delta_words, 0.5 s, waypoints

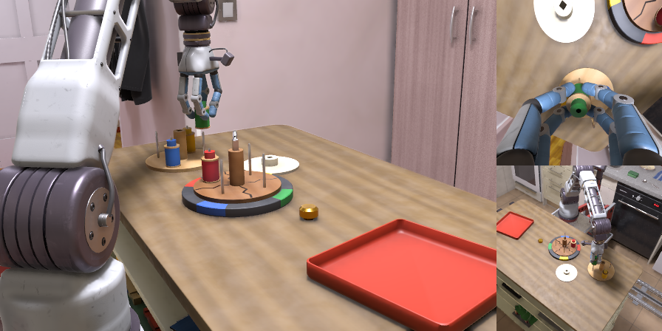R -116 254 1241, 0 100 1, -50 0 -87, 9, tips 19 -13 146, 18 12 146, -18 12 146, -18 -13 145. Base. Camera 373, -1 30 96, 100 4 0

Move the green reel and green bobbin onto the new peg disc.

R down 14 near 1 close 9t499507497i500489496m500488495r500510496
